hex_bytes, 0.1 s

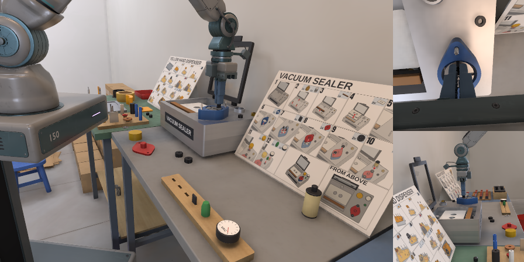R 79 171 821, 0 100 0, 48 -1 -88, 3. Camera 337, 1 32 95, 100 -3 0

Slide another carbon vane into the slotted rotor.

7FB800821800800800FFE
